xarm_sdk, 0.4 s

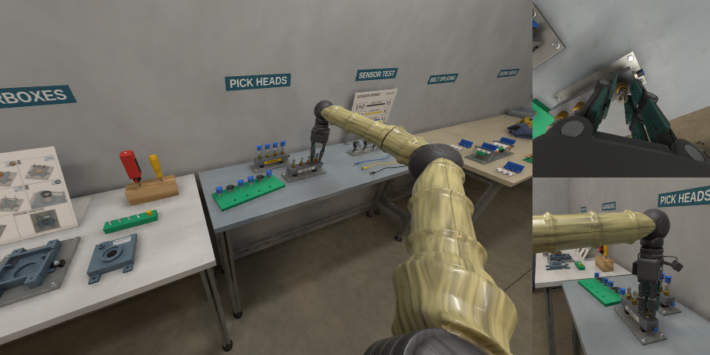R 792 -723 952, 1 0 -100, -78 -63 0, 24. Camera 128 -45 1423, 72 -41 -55, -50 -87 0
arm.set_servo_cartesian([791.8, -722.6, 951.8, -179.7, -0.3, -50.9])
arm.set_gripper_position(183)

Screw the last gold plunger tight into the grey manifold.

arm.set_servo_cartesian([791.7, -724.0, 950.4, -179.6, -0.1, -27.8])
arm.set_gripper_position(1)
